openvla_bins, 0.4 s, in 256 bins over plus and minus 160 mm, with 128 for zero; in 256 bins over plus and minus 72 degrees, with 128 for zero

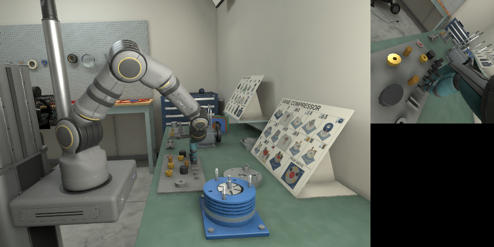R 38 144 895, 4 98 20, -5 -20 98, 0, tips 13 33 105, 20 46 105, 5 45 106. Base. Camera 368, -4 -98 -20

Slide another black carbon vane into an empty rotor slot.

128 102 122 128 128 128 0 128 128 128 128 128 128 128 128 128 128 128 128
